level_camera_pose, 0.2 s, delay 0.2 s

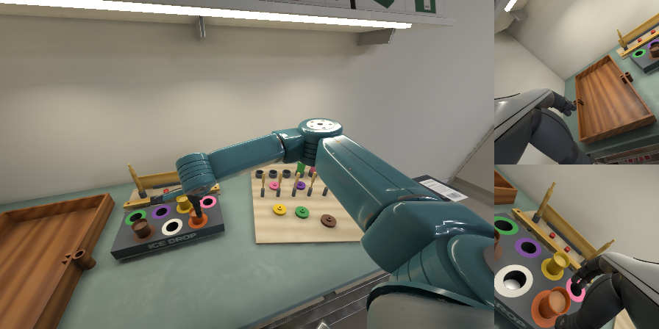R -153 388 365, -3 100 1, -30 -2 95, 57, tips 15 11 124, 24 83 126, 6 83 126. L -485 187 -104, 0 100 0, 62 0 -79, 96, tips 15 12 123, 21 -106 124, 4 -106 125. Base. Head -38 33. Camera 502, 0 54 84, 100 0 0
R462597341497600501470498595057t500500500i500500500m500500500 L379547224500600500562500421096t500500500i500500500m500500500 B500500500 E500500

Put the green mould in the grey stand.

R480592354497600501475498597057
